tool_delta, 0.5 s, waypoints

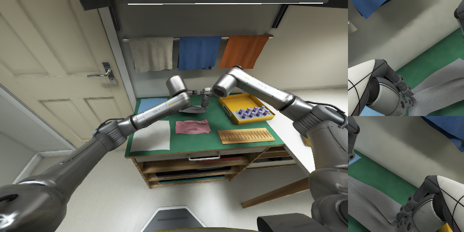R 185 470 563, -6 100 5, -3 -5 100, 0, tips 17 39 132, 24 49 134, 8 50 135, -11 52 132. L 22 467 553, 3 100 3, 10 2 -99, 0, tips 18 -48 132, 25 -61 137, 6 -56 134, -12 -51 132. Base. Head -4 45. Camera 562, 0 72 70, 100 0 0

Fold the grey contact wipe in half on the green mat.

R503488459500500500500t502525489i495484492m498492495r500501500 L501514460500500500500t503475487i496524489m499508497r500500500 B500500500
